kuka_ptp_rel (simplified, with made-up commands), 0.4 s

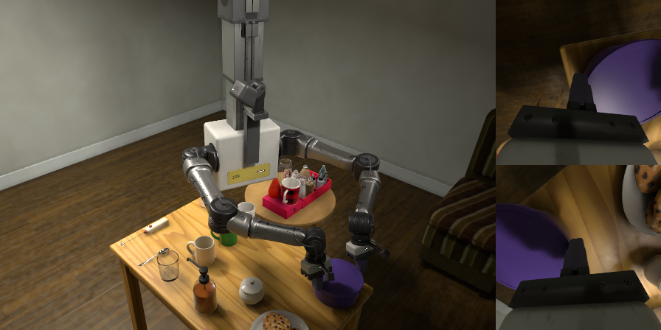R joints 88 7 -94 62 78 -76 54, 672 -1 91, 26 1 -97, 5 -100 1, 0. L joints 91 32 -99 79 80 -72 52, 663 196 93, 26 2 -96, 5 -100 0, 0. Torso joints 345. Base. Camera 1414 -614 1118, -78 36 -51, 41 91 2

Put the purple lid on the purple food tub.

R: PTP_REL {A1 0.89, A2 0.17, A3 0.71, A4 -0.25, A5 0.53, A6 -0.99, A7 -0.71}
R: GRIP(0.1)
L: PTP_REL {A1 0.92, A2 0.30, A3 0.68, A4 -0.30, A5 0.76, A6 -1.14, A7 -0.95}
